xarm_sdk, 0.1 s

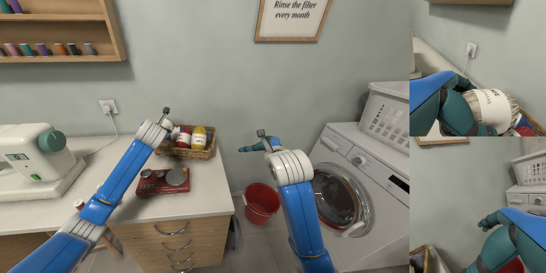R 571 -181 1010, 71 46 -53, 54 -84 0, 96, tips 15 -12 123, 21 106 124, 4 106 125. L 695 197 998, 76 -30 -58, -36 -93 1, 58, tips 15 -7 124, 21 -79 125, 4 -79 126. Base. Head 0 34. Camera 141 0 1342, 82 0 -57, 0 -100 0
right.set_servo_cartesian([571.0, -181.0, 1010.2, 179.5, -57.9, 33.4])
right.set_gripper_position(850)
right.move_thumb(14.9, -12.4, 122.9)
right.move_index(21.1, 105.8, 124.2)
right.move_middle(4.1, 106.3, 125.4)
left.set_servo_cartesian([695.3, 196.7, 998.5, 178.8, -54.6, -19.8])
left.set_gripper_position(511)
left.move_thumb(14.9, -6.5, 124.4)
left.move_index(20.9, -79.5, 125.3)
left.move_middle(3.6, -79.0, 125.5)
base.move(0.0, 0.0, 0.0)
head.move(-0.1, 34.5)

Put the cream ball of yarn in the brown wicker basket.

right.set_servo_cartesian([571.2, -181.1, 1010.3, 179.5, -57.9, 33.4])
right.move_thumb(15.0, -12.5, 122.9)
right.move_index(21.1, 106.0, 124.1)
right.move_middle(4.1, 106.5, 125.3)
left.set_servo_cartesian([750.2, 202.3, 989.9, 179.9, -53.3, -15.3])
left.set_gripper_position(379)
left.move_thumb(15.8, -18.4, 124.3)
left.move_index(20.5, -73.1, 124.6)
left.move_middle(4.1, -73.7, 124.5)
base.move(0.1, 0.0, 0.0)
